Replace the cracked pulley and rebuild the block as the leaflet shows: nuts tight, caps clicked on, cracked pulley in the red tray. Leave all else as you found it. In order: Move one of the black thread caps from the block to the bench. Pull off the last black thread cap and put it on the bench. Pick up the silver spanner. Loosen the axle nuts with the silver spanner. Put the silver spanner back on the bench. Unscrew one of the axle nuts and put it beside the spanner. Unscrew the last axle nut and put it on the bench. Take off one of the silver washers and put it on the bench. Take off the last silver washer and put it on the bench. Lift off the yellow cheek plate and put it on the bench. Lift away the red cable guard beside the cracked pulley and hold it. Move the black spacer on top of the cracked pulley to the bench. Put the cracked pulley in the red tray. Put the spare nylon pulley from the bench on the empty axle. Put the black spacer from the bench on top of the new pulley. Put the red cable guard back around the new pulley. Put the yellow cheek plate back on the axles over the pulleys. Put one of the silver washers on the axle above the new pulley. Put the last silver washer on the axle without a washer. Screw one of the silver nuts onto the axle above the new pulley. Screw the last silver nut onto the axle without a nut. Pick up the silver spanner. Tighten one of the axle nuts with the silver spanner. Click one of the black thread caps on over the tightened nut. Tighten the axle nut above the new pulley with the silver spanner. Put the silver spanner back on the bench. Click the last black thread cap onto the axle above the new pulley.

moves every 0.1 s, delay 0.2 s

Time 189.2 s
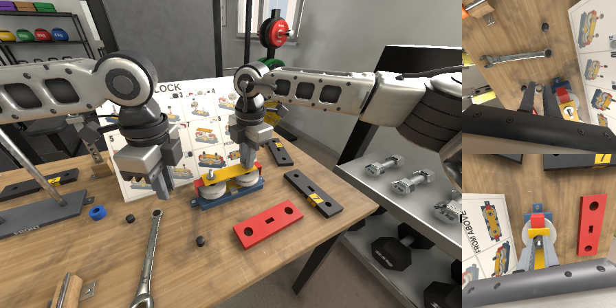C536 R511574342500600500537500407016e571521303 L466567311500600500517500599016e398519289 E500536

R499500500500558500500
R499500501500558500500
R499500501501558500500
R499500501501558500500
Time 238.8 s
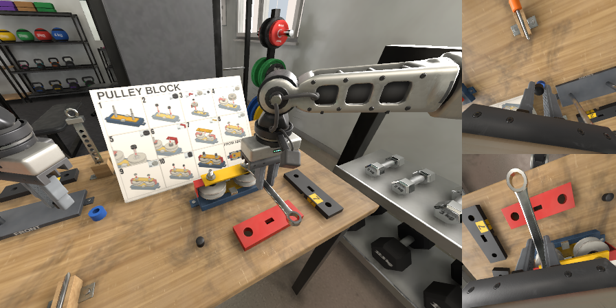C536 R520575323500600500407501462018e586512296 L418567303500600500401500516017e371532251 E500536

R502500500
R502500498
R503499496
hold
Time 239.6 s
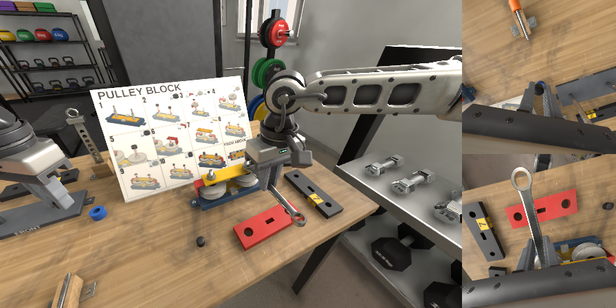C536 R521575322500600500410499457018e588513295 L418567304500600500401500516017e371532252 E500536

R510499488
R508498490500498500500
R503494492500493499500
R496491491500486499500
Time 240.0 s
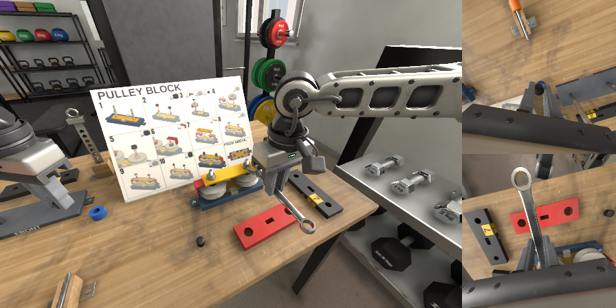C536 R525574317499600500410499456018e593513292 L418567304500600500401500516017e371532252 E500536

R487493485500478500500
R481496479500471500500e489496505
R477498478500468500500e484495507
R475499479500468500500
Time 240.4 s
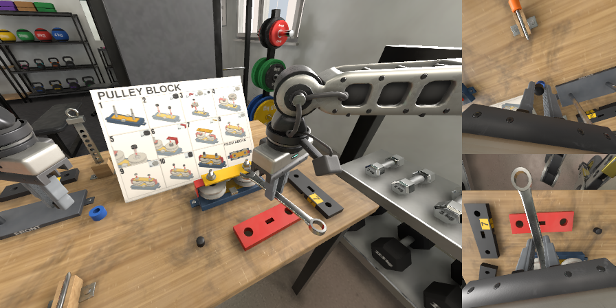C536 R522572312500600500424500435018e592512293 L418567304500600500401500516017e371532252 E500536

R474500481499468500500
R472500483499467500500
R471500486500467500500
R470500488500467501500
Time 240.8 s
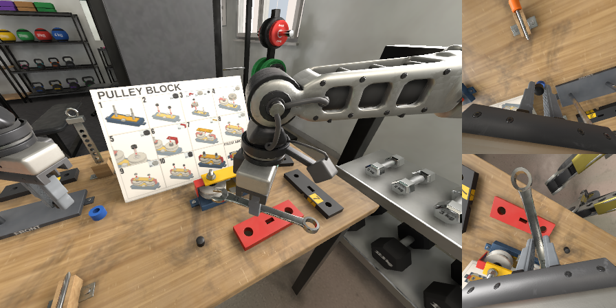C536 R509571303501600500471500404018e580511298 L418567304500600500401500516017e371532252 E500536

R469499490500468501500
R468499492500468500500
R467500493500467500500e467501506
R468500494500467500500
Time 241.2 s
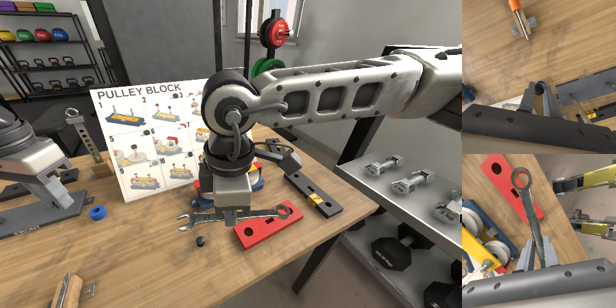C536 R497571298500600500514500401018e571512301 L418567304500600500401500516017e371532252 E500536

R468500494500467501500
R468500494500467501500
R468502494500467500500
R468503494500467500500
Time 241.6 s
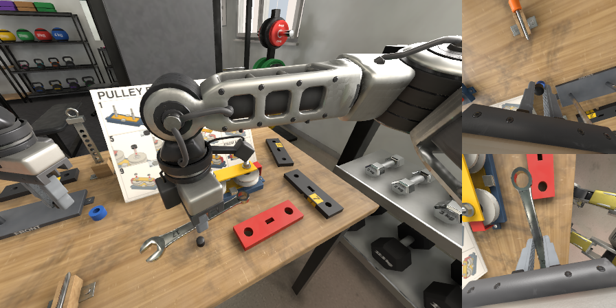C536 R483572296500600500560500420018e556514304 L418567304500600500401500516017e371532252 E500536

R468505494500467501500
R469507494500468501500
R470510494500468500500
R473515495500467500500
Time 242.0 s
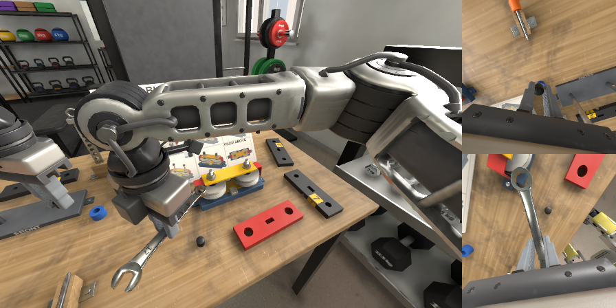C536 R469573293500600500591500459018e542517304 L418567304500600500401500516017e371532252 E500536

R479521497501467501500
R486526497500470501500
R493531498500481500500
R498532500
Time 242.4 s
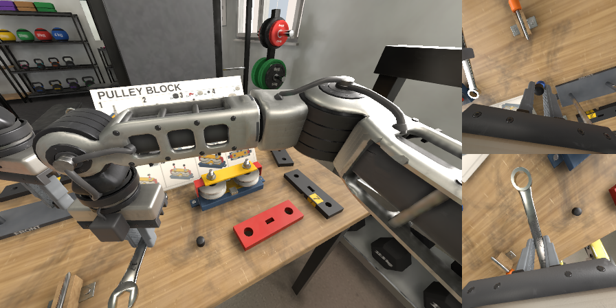C536 R458581291500600500600500507018e530523302 L418567304500600500401500516017e371532252 E500536

R500526500
R500517500
R500508500
R500503500500500500517
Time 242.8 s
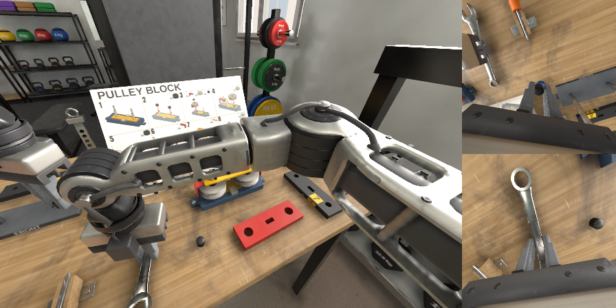C536 R457594291500600500598500518018e528531302 L418567304500600500401500516017e371532252 E500536

hold
hold
hold
R501499500
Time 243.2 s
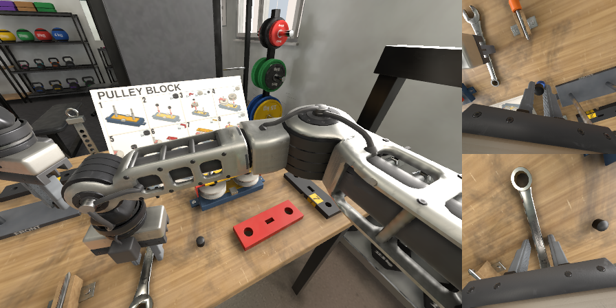C536 R457595291500600500598500518034e528531302 L418567304500600500401500516017e371532252 E500536

R501493500
R500484500
R500475500
R501468501 L501499500
R508461506 L506492503
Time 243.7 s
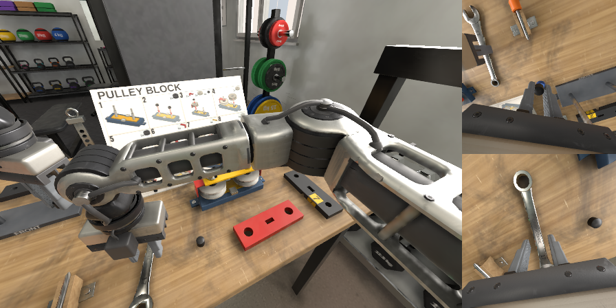C536 R457590291500600500598500518035e528529302 L418567304500600500401500516017e371532252 E500536

R518458512 L515486506
R530466519 L529487512e512492532
R538477525 L541491517e518490542
R543486528 L548496520e524492547
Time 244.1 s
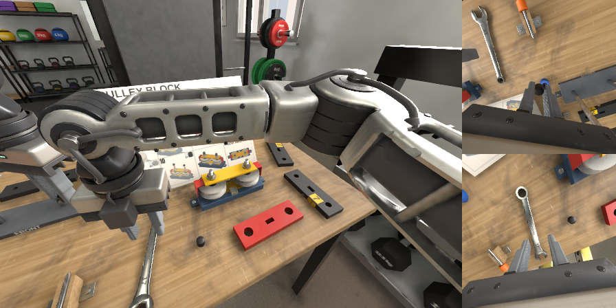C536 R463573295500600500598500518035e533521302 L422563305500600501401500516017e373531256 E500536

R544491529 L550499520e528493546
R545495529 L550500520
R545498529 L550500520
R545500529 L549500520e538493537
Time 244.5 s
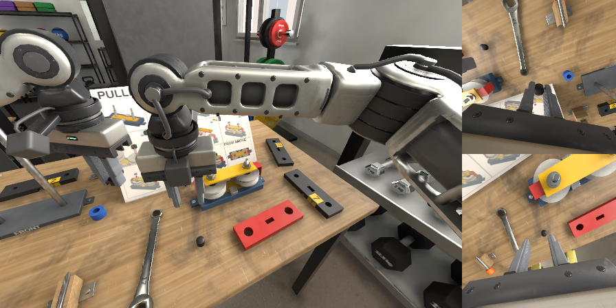C536 R481568307500600500598500518035e551519305 L443562314500600500401500516017e383528275 E500536

R545500529 L549500520e539485531
R545500530 L550500520e540484527
R545500530 L549500520e542491525
R544500530 L545503519e542496522
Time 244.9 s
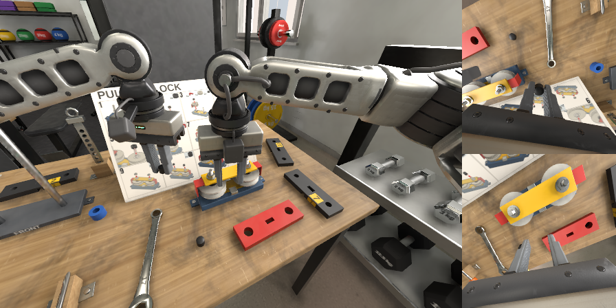C536 R501567320500600500598500518035e569520304 L465562322500600500401500516017e399523291 E500536

R545500529 L540507516
R545500529 L529511511
R544500529 L517513507
R540500527 L507511504
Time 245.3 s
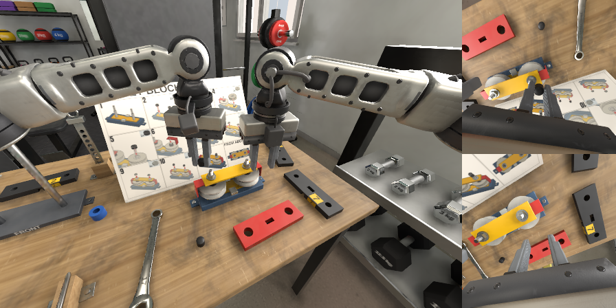C536 R521567332500600500598500518035e583522300 L484564330500600500401500516017e417521301 E500536

R535500523 L501508501
R526500517 L499506500
R518500511 L499507500
R509500506 L500511500
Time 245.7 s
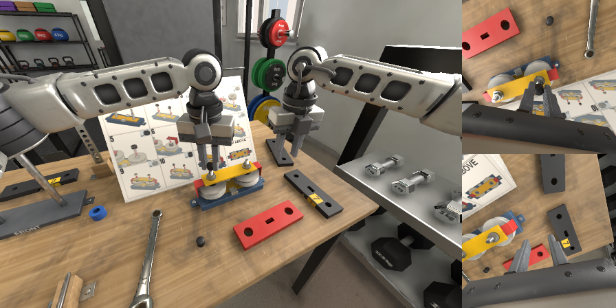C536 R538567343500600500598500518035e591524296 L487568331500600500401500516017e421523303 E500536

R503500502 L500513500
L500509500
L500506500
hold
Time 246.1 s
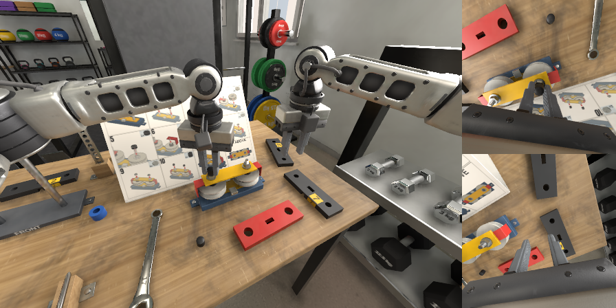C536 R541567345500600500598500518035e592524296 L487572331500600501401500516017e421526303 E500536

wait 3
R500500501
hold
hold
R500501501 L500502500
L500500500
L500499500
hold
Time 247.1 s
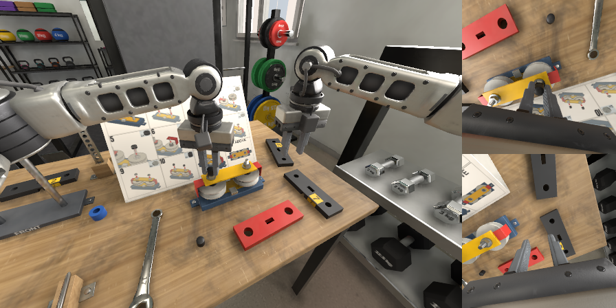C536 R541568346500600500598500518035e592524296 L487572331500600500401500516017e421526303 E500536

hold
L500499500500500500515
L500500500
hold
L500499500
L500491500
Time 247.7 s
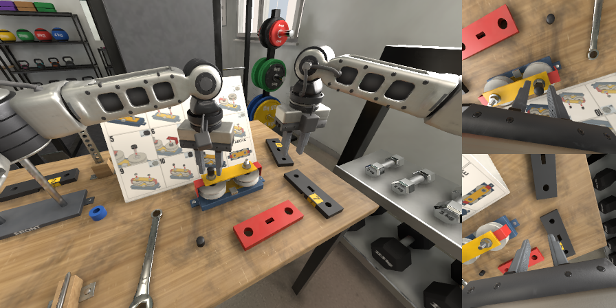C536 R541567346500600500598500518035e592524296 L487572331500600500401500516032e421526303 E500536

L498481497
L490478485e489487494
Re500497499 L480482471e475489489
L473489462e468494485
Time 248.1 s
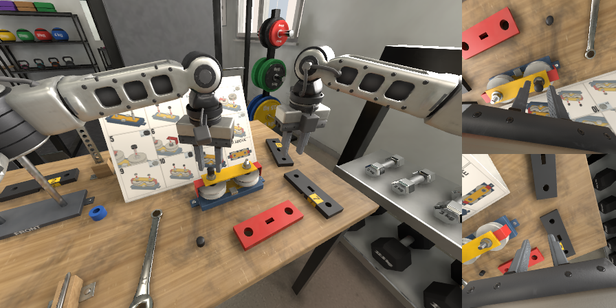C536 R541568346500600500598500518035e592524296 L486568331500600500401500516032e421524302 E500536

L471496458
L473500459
L476501464
L482501473
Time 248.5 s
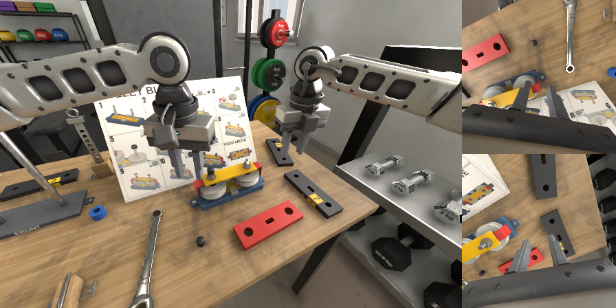C536 R541567346500600500598500518035e592523296 L476562316500600501401500516032e408521296 E500536

L488501482
L494501491
hold
hold
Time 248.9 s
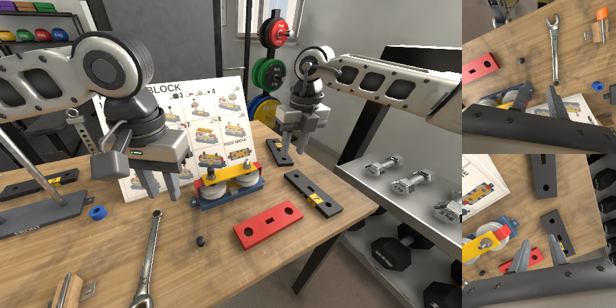C536 R541567346500600500598500518035e592523295 L468562304500600501401500516032e398522290 E500536

L500501500
hold
hold
R492500494500500500497 L488500494
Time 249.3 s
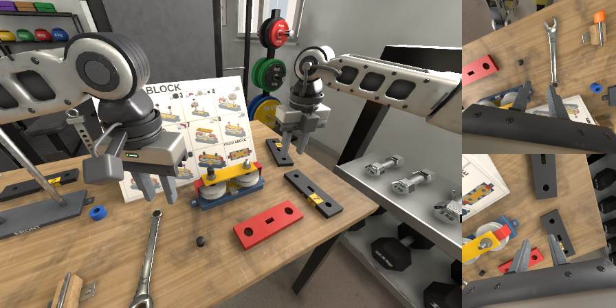C536 R541567346500600500598500518035e592523295 L467563303500600500401500516032e398522290 E500536

R482500486 L474500488
R472499478 L463500483e469503469
R466499473 L460500482e468503463
R463500470 L467499484
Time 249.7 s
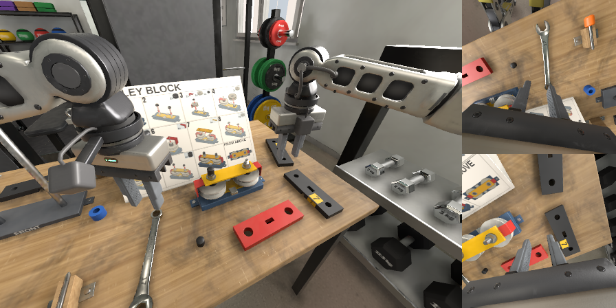C536 R534567340501600500598499518032e591523296 L458563299500600501401500516032e389523282 E500536

R461500469 L477499489
R461500468 L489500494
R461500468
R461501469 L500500500
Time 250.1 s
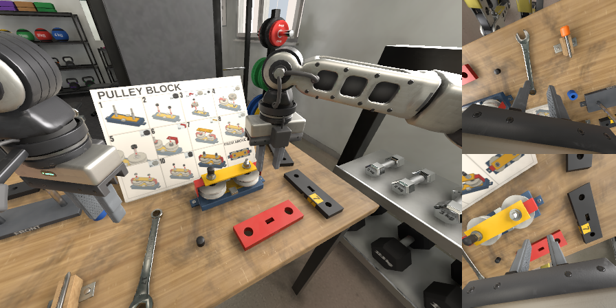C536 R517567327501600500598499518032e583522300 L447562293500600501401500516032e380525271 E500536

R461502469e472495508
R461504468e471494507
R462507468
R463512470
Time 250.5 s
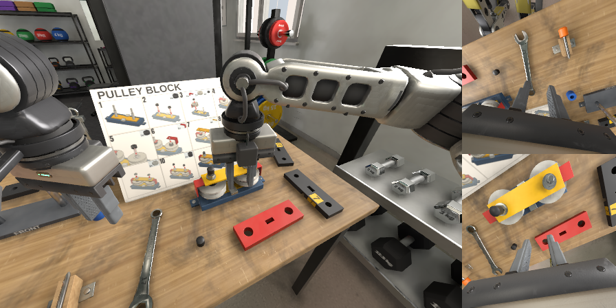C536 R502568315501600500598499518032e575520302 L447562293500600500401500516032e380525271 E500536

R465517472
R472523478
R480526484
R489523491
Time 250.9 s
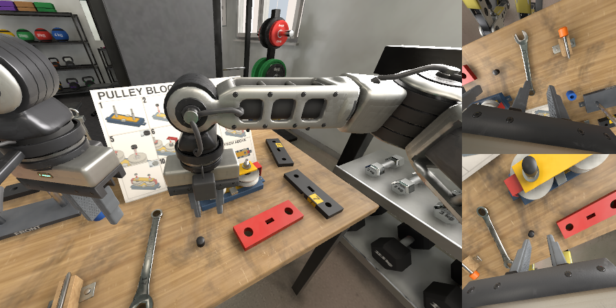C536 R487574302501600500598499518032e560521305 L447563293500600500401500516032e381525271 E500536

R496517496
R499509499
hold
hold
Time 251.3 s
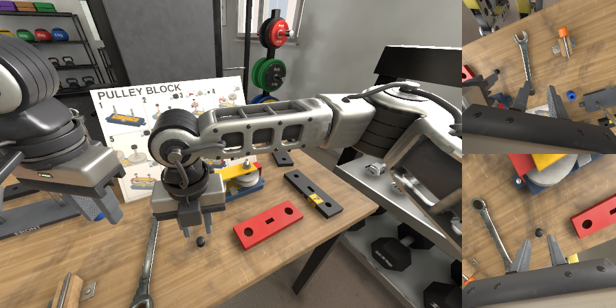C536 R483583298501600500598499518032e554525306 L447563293500600500401500516032e381525271 E500536

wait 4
R501500500
hold
hold
hold
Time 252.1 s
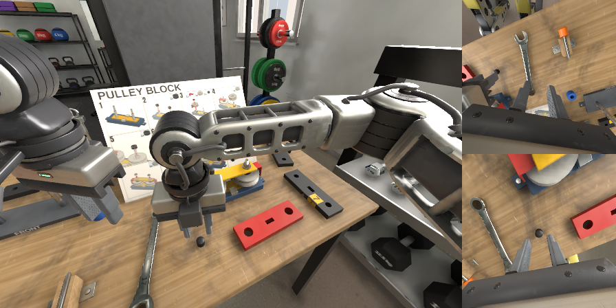C536 R483583299500600500598500518032e554526306 L447563293500600500401500516032e381525271 E500536

R500513501
R499526501
R499528500
R500521500
R500512500500500501500
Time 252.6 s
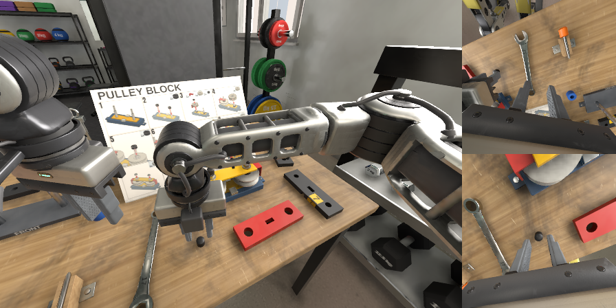C536 R482590299500600500598500518032e554530306 L447563293500600500401500516032e380525271 E500536

hold
hold
hold
R500500500500500500469
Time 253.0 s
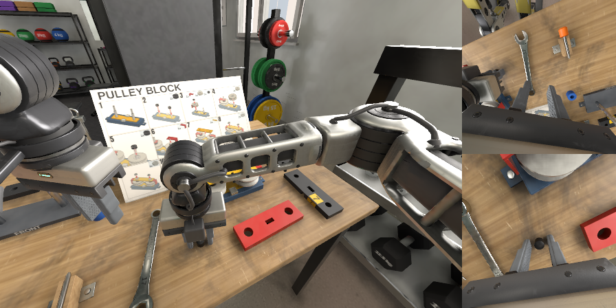C536 R482595299500600500598500518032e554532307 L447563293500600500401500516032e380525271 E500536

hold
hold
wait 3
R500493500
R500485500
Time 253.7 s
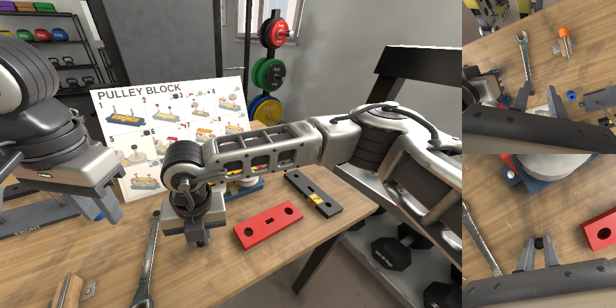C536 R482595299500600500598500518017e554532307 L447563293500600500401500516032e380525271 E500536

R500476500
R501468501
R503461504
R505457509
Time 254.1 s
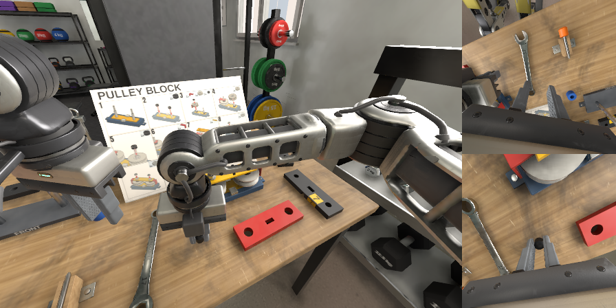C536 R482589299500600500598500518017e554529306 L447563293500600500401500516032e380525271 E500536

R511459517
R517465526
R521474533
R523483537
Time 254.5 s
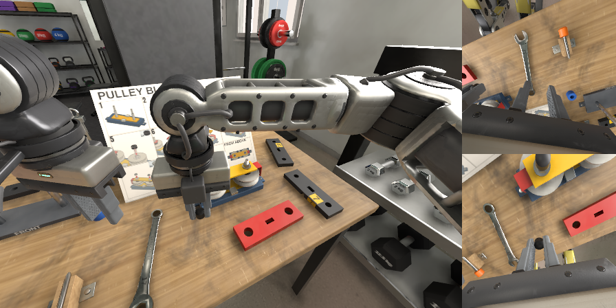C536 R485571303500600500598500518017e558520305 L447563293500600500401500516032e381525271 E500536

R525490540
R526495541
R526498541
R525500540
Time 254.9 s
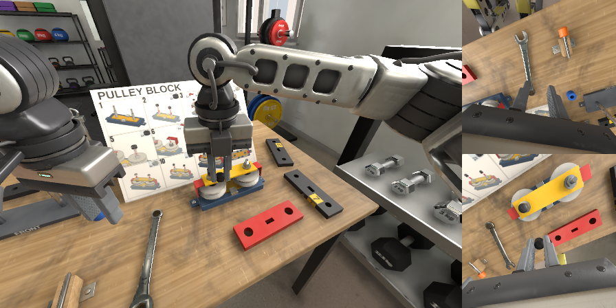C536 R497562321499600500598501518017e567519304 L447563293500600500401500516032e380525271 E500536

R523504537
R520508532
R514511522
R508513512
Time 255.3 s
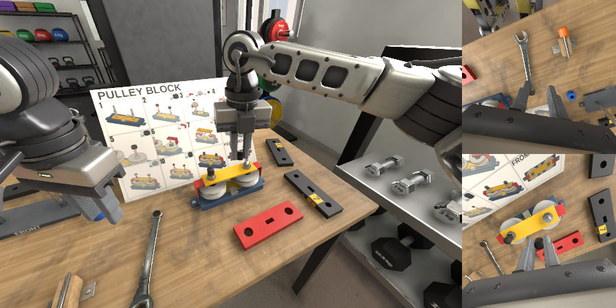C536 R506562336500600499598501518017e570520304 L447563293500600500401500516032e380525271 E500536

R503511506
R501508502
R500506500
R500506499
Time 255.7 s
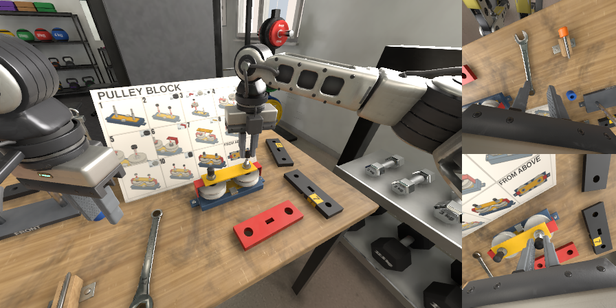C536 R511568343500600500598500518017e571523304 L447563293500600500401500516032e380525271 E500536

R500510500
R500513500
R500510500
hold
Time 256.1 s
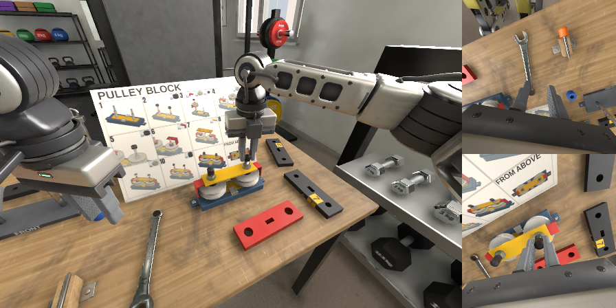C536 R510571342500600500598500518017e571524304 L447563293500600500401500516032e381525271 E500536

hold
R500502501
R500499501
hold
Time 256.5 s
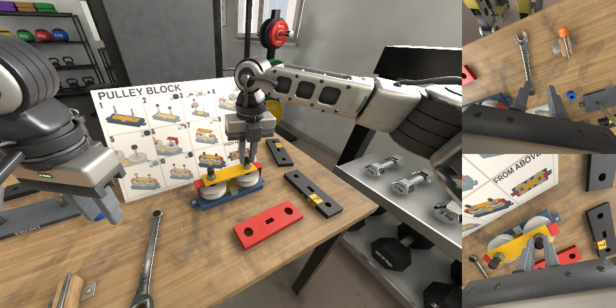C536 R510572343500600500598500518017e571525304 L447563294500600501401500516032e381525271 E500536

hold
R500499501500500500515
R500500501e500495499
R500500500e501497499
R500498500e499497500
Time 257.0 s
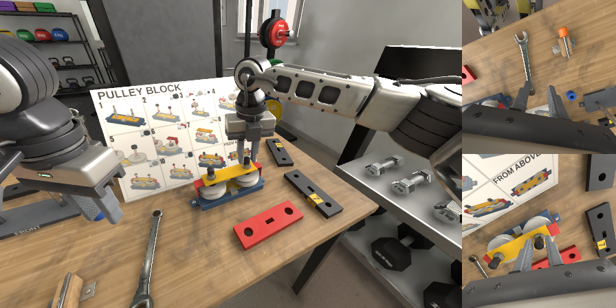C536 R510572343500600499598500518032e571525304 L447563293500600500401500516032e381525271 E500536

R500490500e500496499
R503482499e500491499
R518479498
R535481497
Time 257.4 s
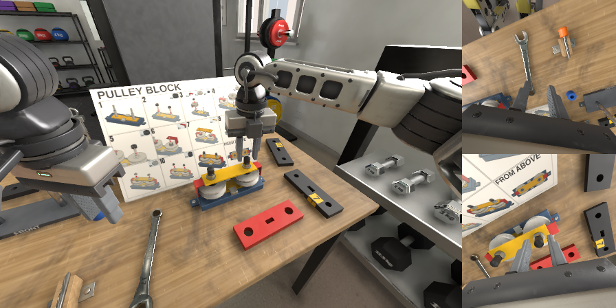C536 R511569342500600500598500518032e571523304 L447562293500600500401500516032e381525271 E500536

R547488495
R551496494
R548500495
R542500496
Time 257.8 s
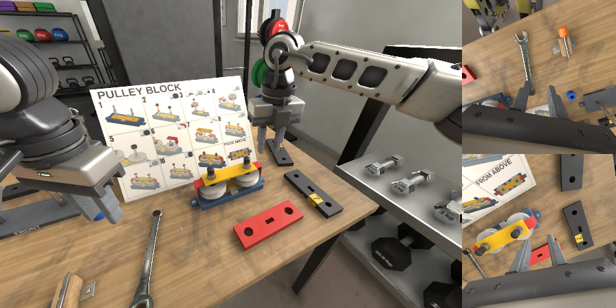C536 R527562341500600500598500518032e582520300 L447562293500600500401500516032e381525271 E500536

R532501497
R521502498
R510501499
hold
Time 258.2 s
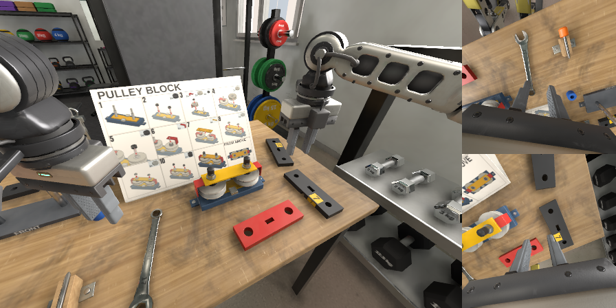C536 R543562339499600500598501518032e596522293 L447562293500600500401500516032e380525271 E500536

R500500500
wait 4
R499501500
hold
hold
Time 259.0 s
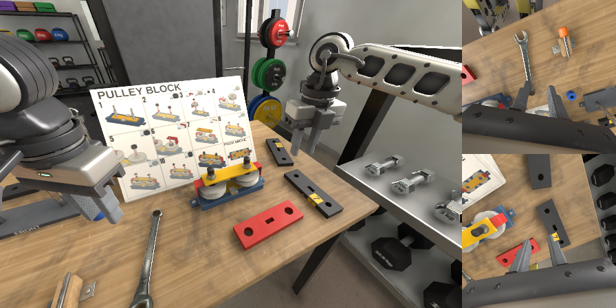C536 R544562339500600500598500518032e597522292 L447562293500600500401500516032e381525271 E500536

hold
hold
hold
hold
